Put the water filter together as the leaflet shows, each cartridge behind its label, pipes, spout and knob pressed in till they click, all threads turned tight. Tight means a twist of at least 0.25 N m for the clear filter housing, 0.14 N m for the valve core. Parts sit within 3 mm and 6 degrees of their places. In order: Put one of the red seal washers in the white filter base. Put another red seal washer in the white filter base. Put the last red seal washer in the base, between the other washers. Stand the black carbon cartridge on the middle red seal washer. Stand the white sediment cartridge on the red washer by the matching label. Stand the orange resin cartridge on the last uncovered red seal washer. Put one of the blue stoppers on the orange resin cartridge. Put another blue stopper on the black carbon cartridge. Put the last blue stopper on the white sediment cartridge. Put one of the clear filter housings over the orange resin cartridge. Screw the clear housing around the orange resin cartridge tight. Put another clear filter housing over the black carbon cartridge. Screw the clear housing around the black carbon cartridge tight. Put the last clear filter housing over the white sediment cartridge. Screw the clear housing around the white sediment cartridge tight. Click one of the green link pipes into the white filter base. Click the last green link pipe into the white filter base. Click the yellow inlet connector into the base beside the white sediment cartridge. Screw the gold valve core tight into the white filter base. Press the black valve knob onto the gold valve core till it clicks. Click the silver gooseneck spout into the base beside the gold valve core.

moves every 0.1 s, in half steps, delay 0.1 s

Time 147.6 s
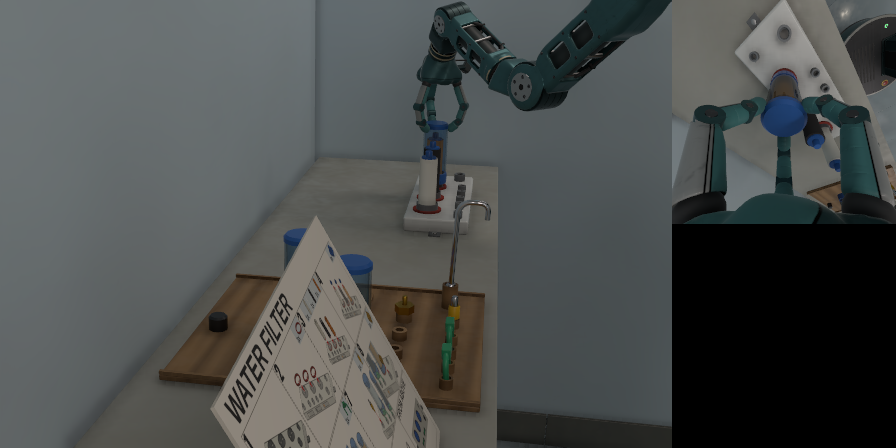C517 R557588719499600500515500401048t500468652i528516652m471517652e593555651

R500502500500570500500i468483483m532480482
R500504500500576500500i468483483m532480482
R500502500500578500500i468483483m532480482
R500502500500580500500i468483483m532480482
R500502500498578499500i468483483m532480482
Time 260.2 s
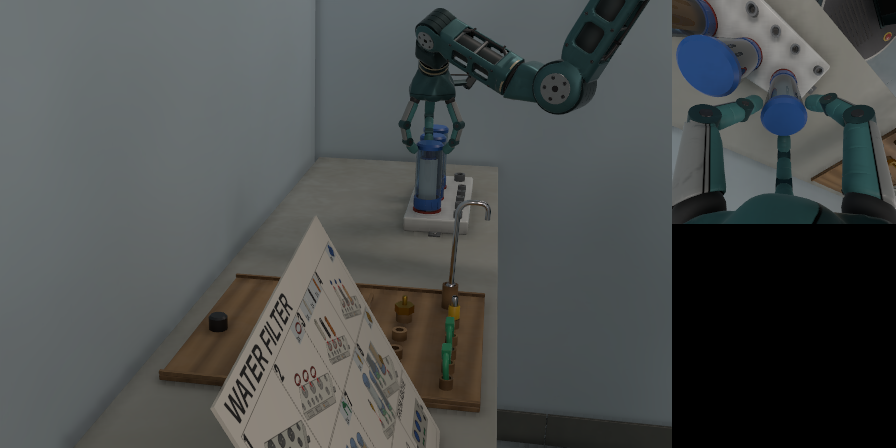C517 R548589675501600499503499400058t500463652i532519652m467519652e599551620

R502500501500440500500t500504500i496498500m504498500
R502502501500474500500
R500502500500512500500t500501500
R500500500500542500500t500504499i494496498m508496498
R498500499500568500500t500508498i489493496m513492496
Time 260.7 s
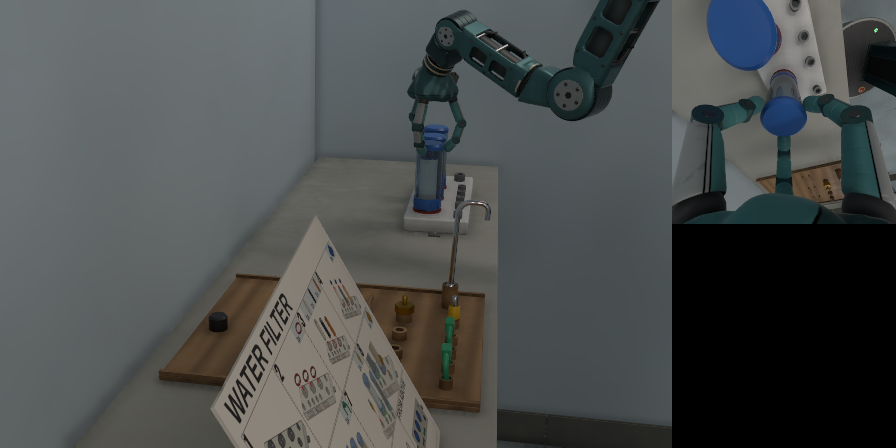C517 R548589675500600500543500410053t500465652i530517652m469518653e604552619

R500502500500586500500t500510497i487493495m514492495
R500500500500596500500
R500500500500596500500
R500500500500596500500
R500500500500590500500t500507498i491495497m510494496
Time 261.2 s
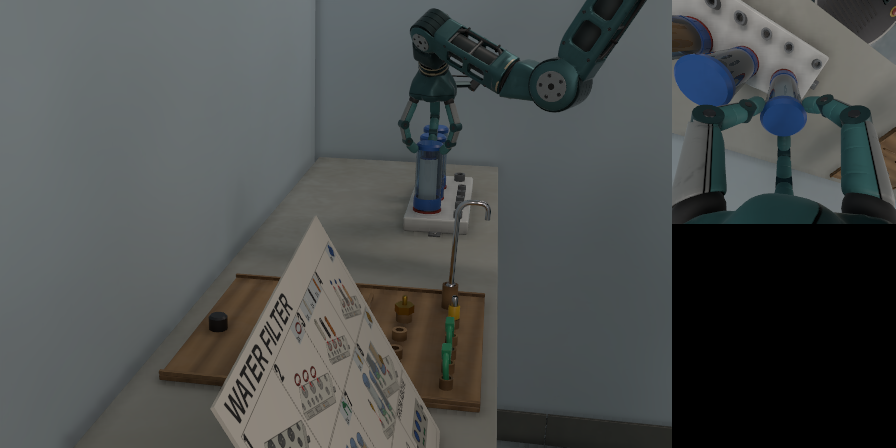C517 R548589675500600500468500405050t500466652i528516652m470517652e595549622

R499500502501562498500t500502499i497498499m503498499
R499498502498526499500t500499500i501500500m499500500
R500498500498488499500t500498500
R500500500500458500500t500498500i501501500m498501500
R500500500500430500500t500498500i501501500
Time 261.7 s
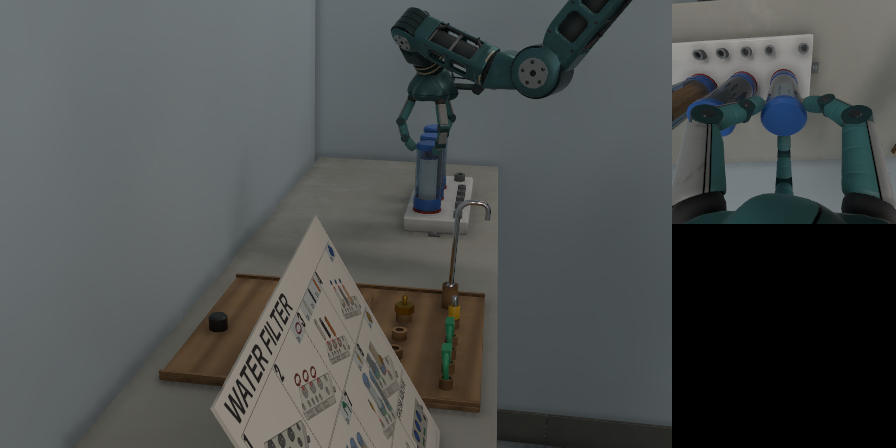C517 R548589675500600500433500426054t500465652i530517652m469518652e589545625

R500500500500414500500
R501500498500406500500
R501500498499404502500i501501500m499501500
R502500501499404502500
R502500501502410501500t500501501i498499501m502499500
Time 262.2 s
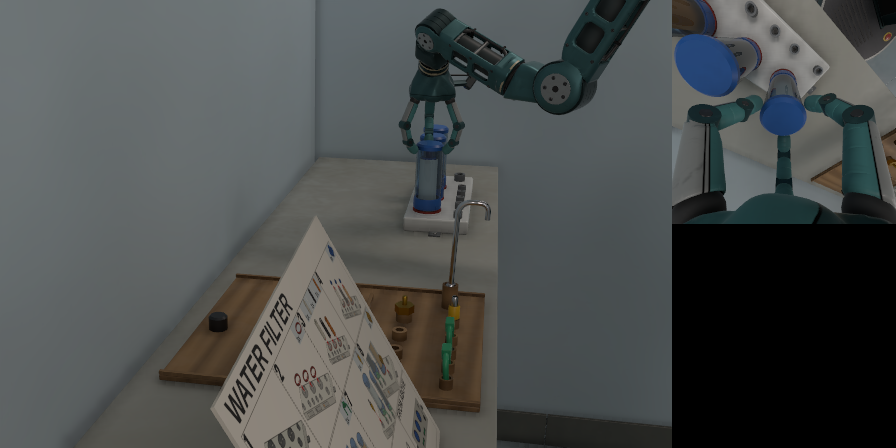C517 R548589674501600499503499400057t500463652i531518652m468519652e599551620

R502500501502438501500t500504501i497498501m504498500
Ri497498500
R500502500500512500500t500503499i496498499m504497499
R500502500500542500500t500506498i491495497m510494497
R500500500500570500500t500511496i486492495m515492495
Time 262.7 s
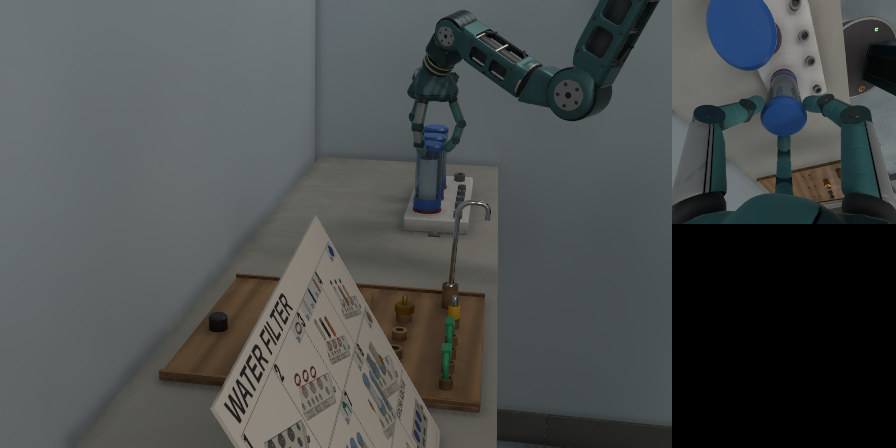C517 R548589675500600500543500410053t500465653i530517653m469518653e604552619

R500500500500588500500i486492495
R500500500500594500500
R500500500500594500500
R500500500500596500500
R499500502500590497500t500507498i490495497m510494497
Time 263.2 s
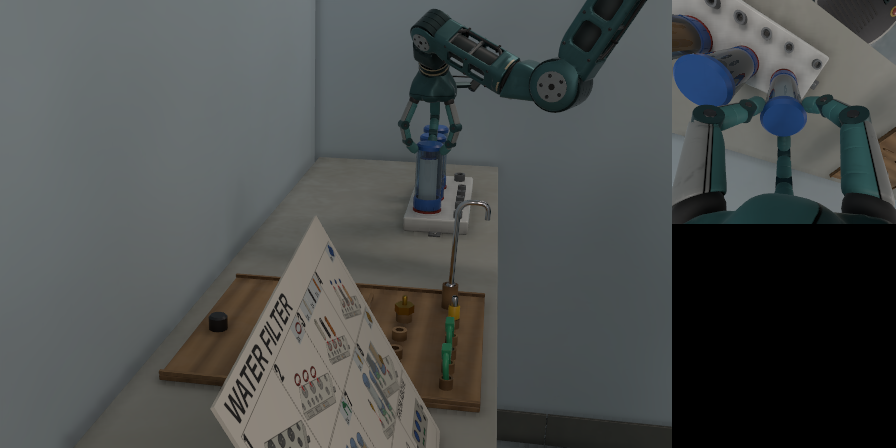C517 R548589675499600500468500405050t500466652i528516652m470517652e595549622

R499498502500562497500t500502499i497498499m504498499
R500498500500526500500t500499500i501500500m499500500
R500500500500488500500t500499500m499501500
R500500500500458500500t500498500i501501500m498501500
R500500500500430500500t500498500i502501500m498501500
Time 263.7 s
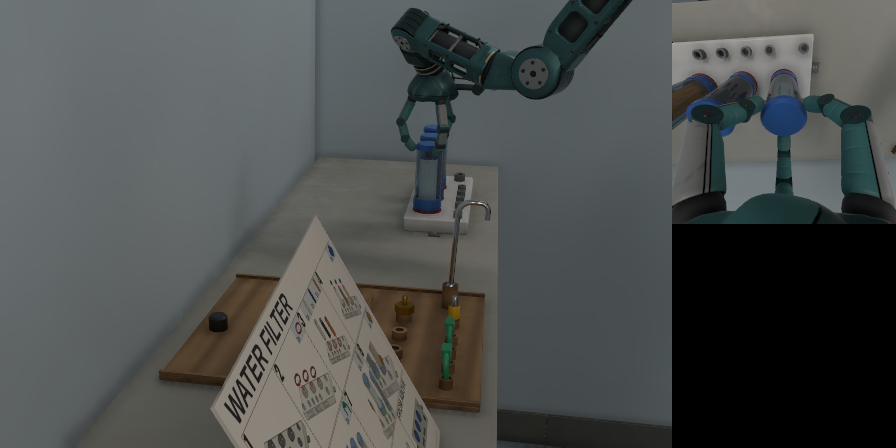C517 R548589675500600500433500426054t500465652i530517652m469518652e589545625

R500500500500412500500t500498500
R500500500500406500500t500499500
R500500500500406500500i502501500
R503500500499404502500
R503500500499410502500t500502500i497498500m502499500
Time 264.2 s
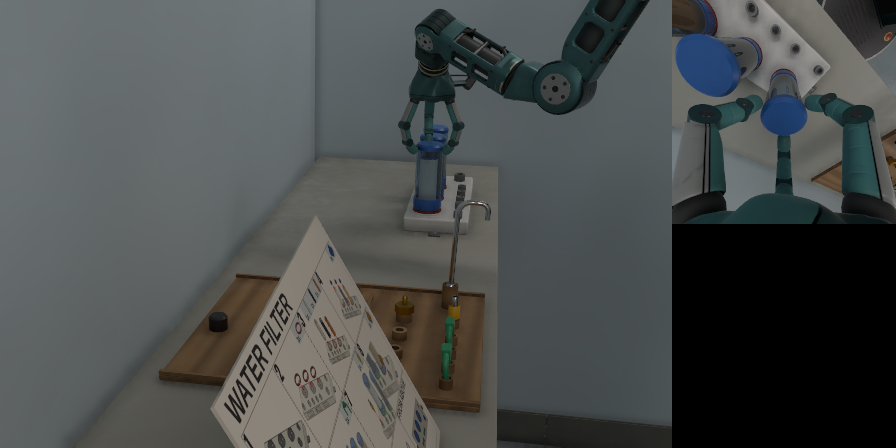C517 R548589675501600500503500400058t500463652i532518653m467519652e599551620

R502500501502438501500t500504500m504498500
R500500503502474501500i496498500
R500502500500512500500i496498499m504498499
R500502500500542500500t500506498i491495497m509495497
R500502500500570500500t500510497i487492495m514492495
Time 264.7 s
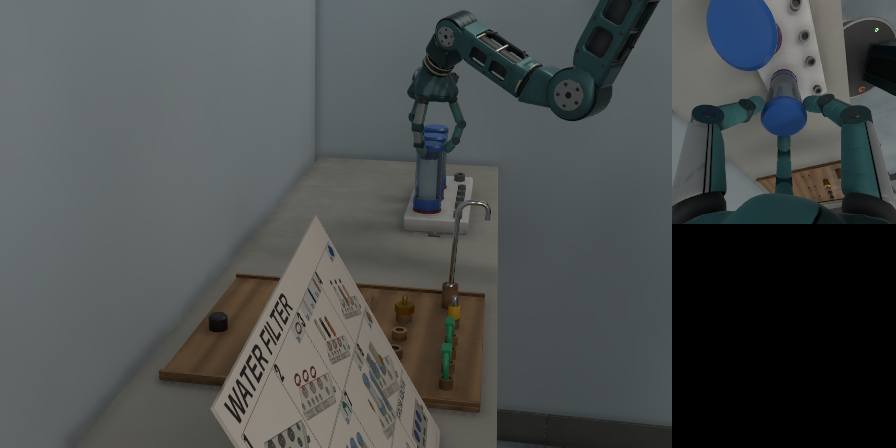C517 R548589675500600500543500410053t500465652i530517653m469518653e604552619

R500500500500588500500t500510497m514492495
R498500499500594500500
R500500500500596500500
R500500500498596499500
R499498502500590497500
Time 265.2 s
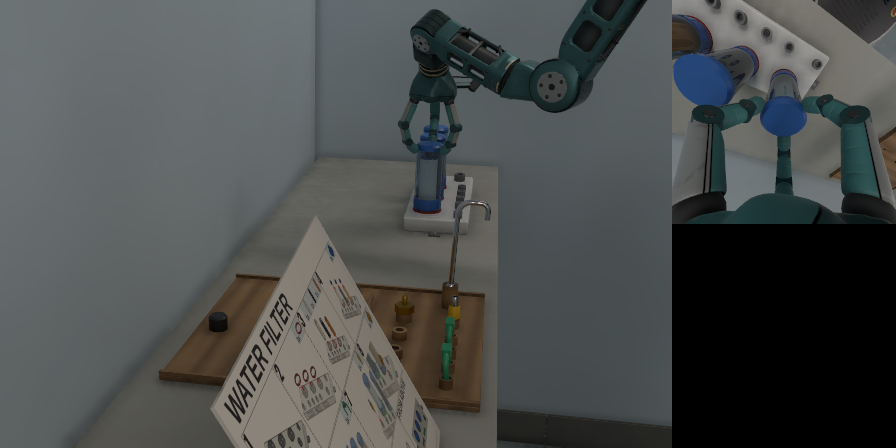C517 R548589675499600500468500405050t500466652i528516652m471517652e595549622

R499498502501556498500
R500498500500520500500
hold
hold
R500498500500504500500t500507498i491495497m510494497
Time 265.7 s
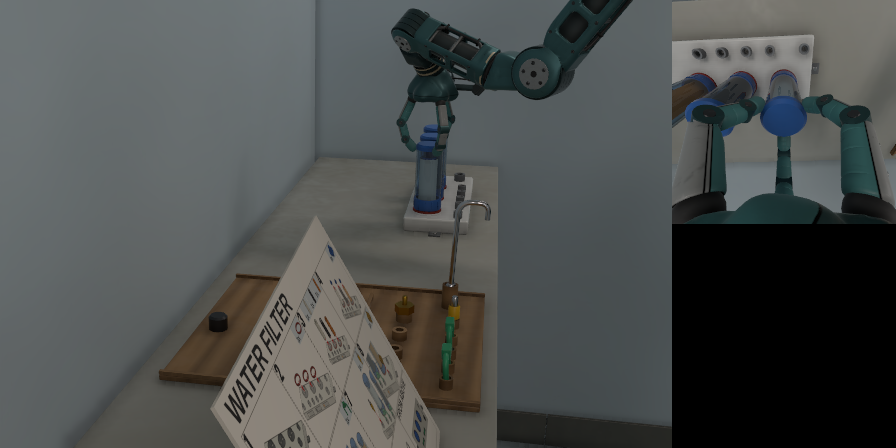C517 R548589675500600500431500427050t500466652i528516652m471517652e589545625

R500498500500506500500t500502499i497498499m503498499
R500498500500486500500t500499500i501500500m499500500
R500500500500458500500t500499500i501501500m499501500
R500500500500430500500t500498500i501501500m499501500
R500500500500414500500t500498500i501501500m498501500
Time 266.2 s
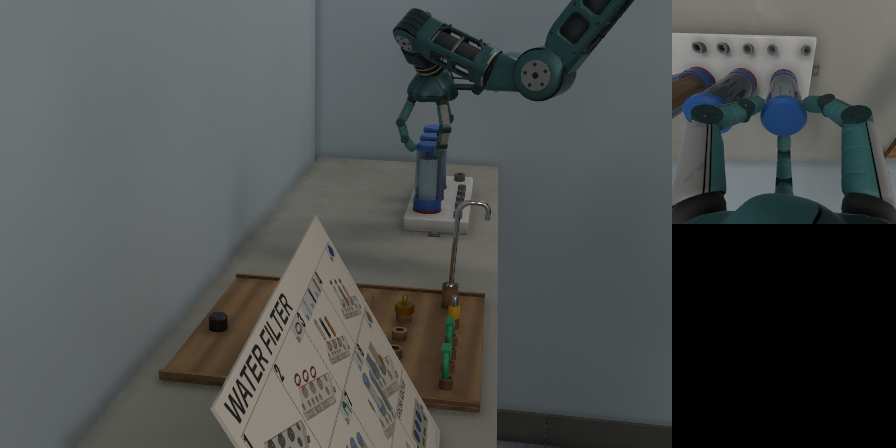C517 R548589675500600500440500420054t500465652i530517652m469518652e591546624

R500500500500406500500
R502500501499404502500
R503500500499404502500i501501500
R503500500502412501500t500502500i498499500m502499500
R502500501502440501500t500504500i497498500m504498500
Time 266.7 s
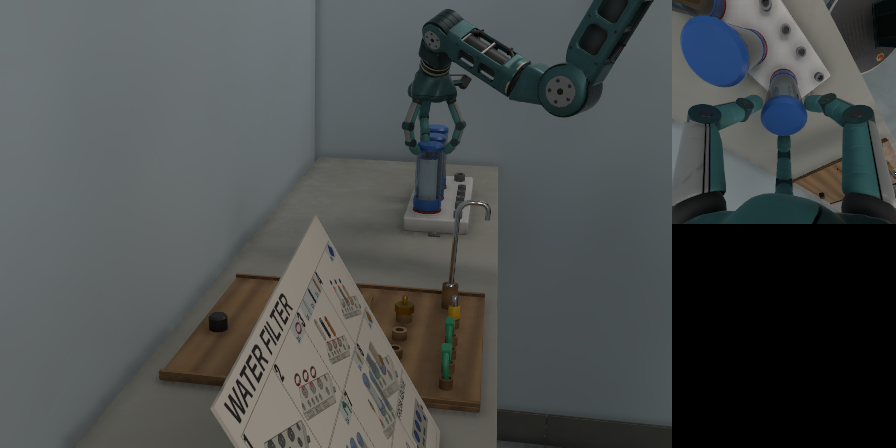C517 R548589675500600499521499402057t500463652i531518652m468519652e601552620

R500502500500474500500
R500502500500512500500t500502500i497498499m503498499
R500502500500542500500t500507498i490494497m510494497
R500502500500568500500t500512496i483490494m517490494
R500500500500586500500t500513496i483490493m517490493
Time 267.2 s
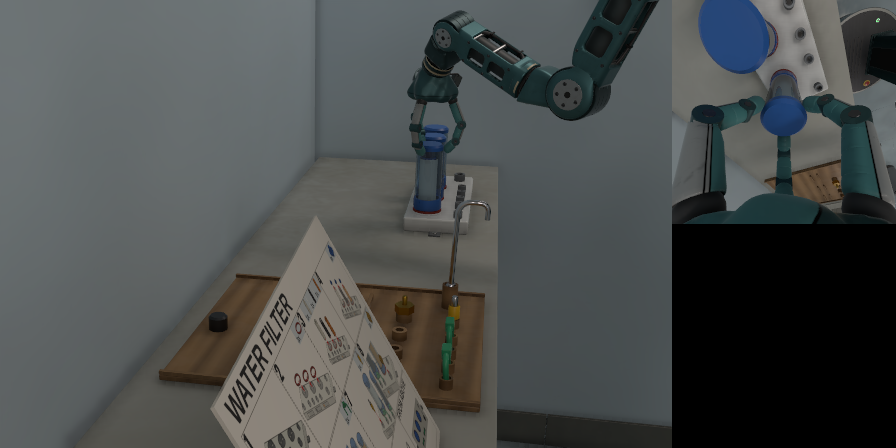C517 R548589675500600500534500406052t500466652i529517652m470517652e603552619

R500500500500596500500
R500500500500596500500
R500500500500596500500m517490494
R499500502498590499500t500509498i488493496m513493496
R499500502500562497500t500503499i496498499m504497499
